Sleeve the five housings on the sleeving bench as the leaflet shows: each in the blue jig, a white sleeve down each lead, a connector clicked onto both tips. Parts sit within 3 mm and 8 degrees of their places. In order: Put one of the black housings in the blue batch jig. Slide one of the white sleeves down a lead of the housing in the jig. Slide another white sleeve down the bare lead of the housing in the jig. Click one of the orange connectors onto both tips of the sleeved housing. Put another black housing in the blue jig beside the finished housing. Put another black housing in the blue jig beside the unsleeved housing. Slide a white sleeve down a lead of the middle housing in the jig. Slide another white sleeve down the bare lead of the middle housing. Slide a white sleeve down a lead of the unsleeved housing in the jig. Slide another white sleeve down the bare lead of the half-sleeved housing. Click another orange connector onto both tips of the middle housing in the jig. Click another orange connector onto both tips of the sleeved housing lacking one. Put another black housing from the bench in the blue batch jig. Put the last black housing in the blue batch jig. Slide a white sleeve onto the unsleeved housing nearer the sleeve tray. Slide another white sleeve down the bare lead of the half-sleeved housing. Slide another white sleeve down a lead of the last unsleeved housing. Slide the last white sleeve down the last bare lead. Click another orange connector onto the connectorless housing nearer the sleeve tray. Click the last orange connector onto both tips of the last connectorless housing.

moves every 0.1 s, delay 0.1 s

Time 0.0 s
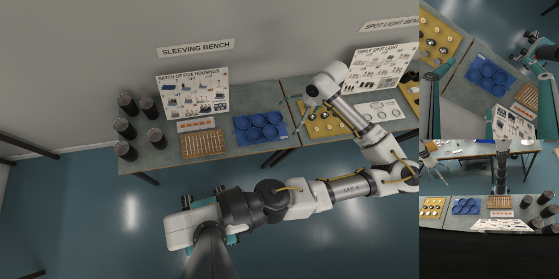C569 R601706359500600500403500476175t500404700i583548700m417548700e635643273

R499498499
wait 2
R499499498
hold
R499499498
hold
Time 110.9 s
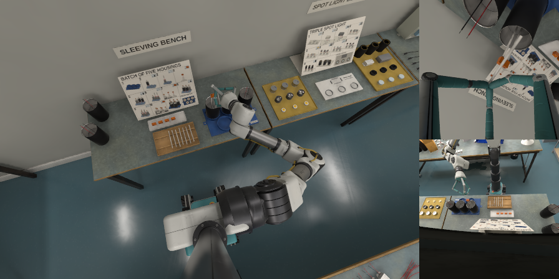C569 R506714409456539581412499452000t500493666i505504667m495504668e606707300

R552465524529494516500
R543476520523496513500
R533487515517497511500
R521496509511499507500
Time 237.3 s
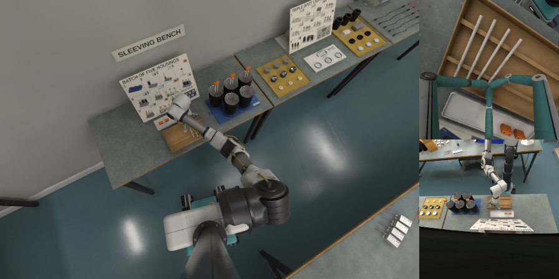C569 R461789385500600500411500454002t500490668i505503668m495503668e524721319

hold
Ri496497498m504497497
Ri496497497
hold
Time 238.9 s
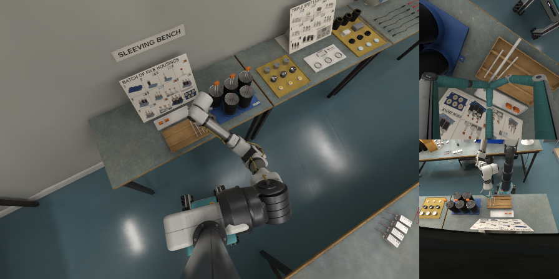C569 R483761386486596523414499450001t500493666i505504667m495504668e551728312

R560441501524496515500e577502460
R556441508527495517500e574498454
R551442516529495519500e568496449
R546443526531494521500e558495447
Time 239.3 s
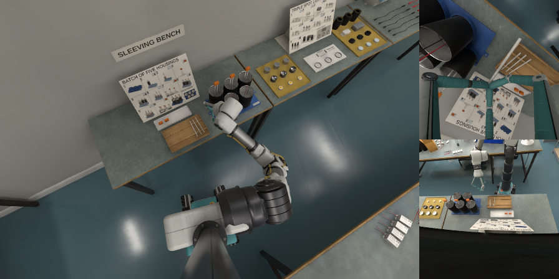C569 R501741389468581548416499445001t500493666i505504667m495504668e575729300

R542444533532494523500e546496447
R540444538534494524500e535497450
R539446540535494526500e528496458
R538450540534495526500e526491470
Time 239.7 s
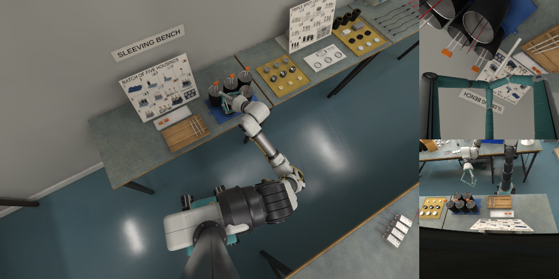C569 R514720401446548569421499439001t500493666i505504667m495504668e592728283

R536455538531495525500e530482484
R530466532526497521500e533474496
R524477525519498517500e536467504
R515490515512500511500e529472506
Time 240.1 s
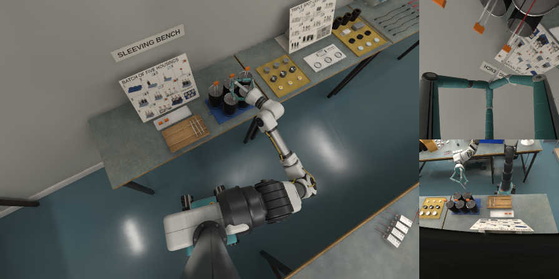C569 R524703414434507574425500433000t500493666i505504667m495504668e601723276

R508497507e519480504
Re510490502
R499499499
hold
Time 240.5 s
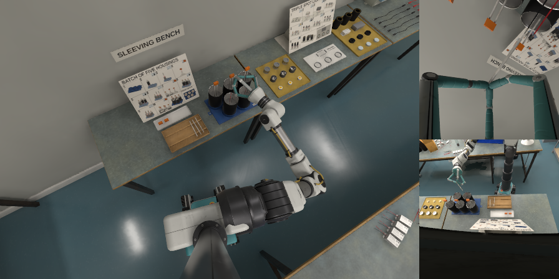C569 R527701417434496575425500434000t500493666i505504667m495504668e607716277

hold
hold
hold
hold
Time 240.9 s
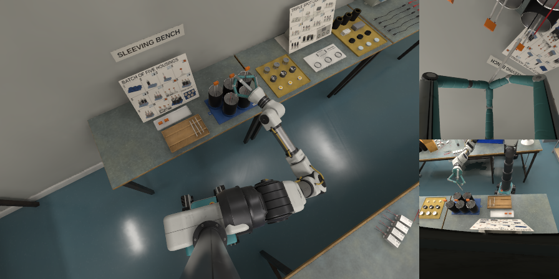C569 R527701417434496575425500434000t500493666i505504667m495504668e608716277

hold
hold
R496497497
hold
hold
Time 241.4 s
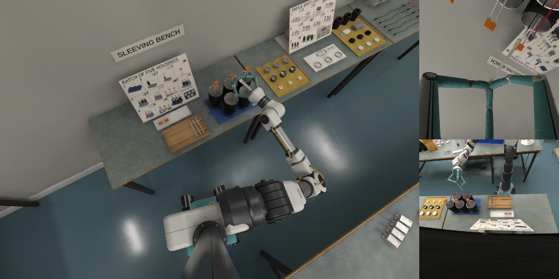C569 R527701417434496575425500434000t500493666i505504667m495504668e607716277

hold
hold
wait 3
R498499498501500500500
R499499497502500500500e508492500
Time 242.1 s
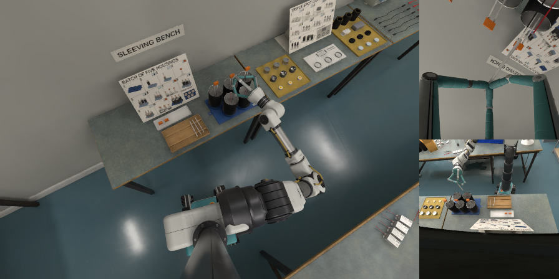C569 R527701417434496575425500434000t500493666i505504667m495504668e607717277

R499500496504500500500e508492499
R499501496505500500500e506494498
R499501496e501499497
R498502497e497503497
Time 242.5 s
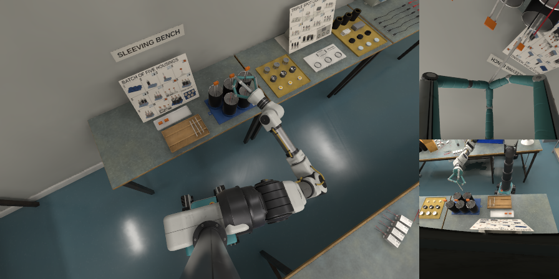C569 R527702416434493574425503434000t500493666i505504667m495504668e608716277

Re496504498
hold
hold
hold
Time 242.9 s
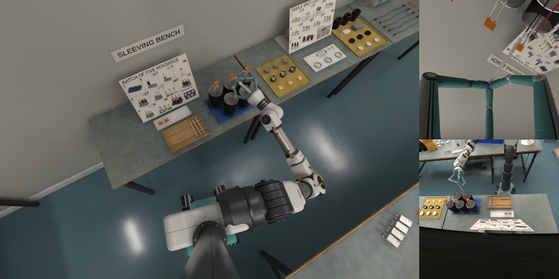C569 R527703416434492574425503434000t500493666i505504667m495504668e607717276

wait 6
R498498498
R498500498
R498502498
R498505498
R498506498
R498507498
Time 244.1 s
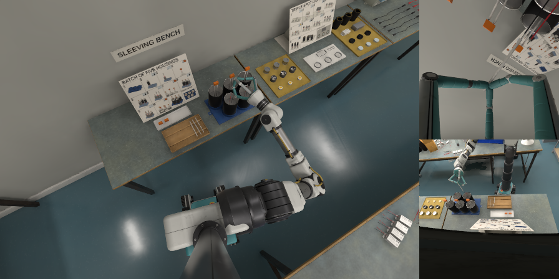C569 R527704416434492574425503434000t500493666i505504667m495504668e607718276

R498506498
R498503499
hold
hold
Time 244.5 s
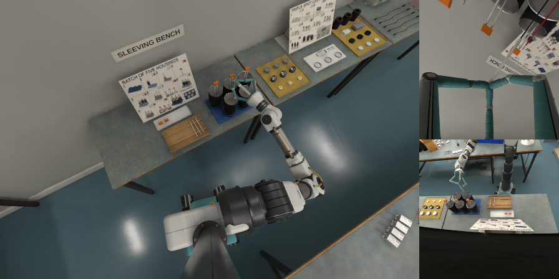C569 R527707416434492574425503434000t500493666i505504667m495504668e606718275

hold
R498498498
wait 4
R498506499500499500500
R498516499500498500500
R499529499500496500500
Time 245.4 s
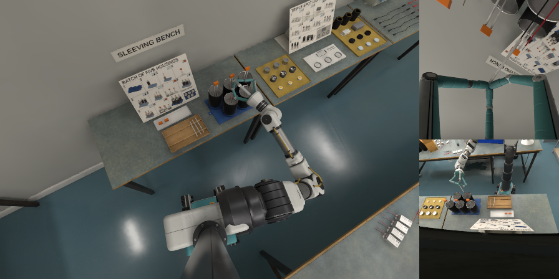C569 R527707416433492574425503433000t500493666i505504667m495504668e606719275

R498539498500495500500
R498544498
R498544498
R498535498501499500500
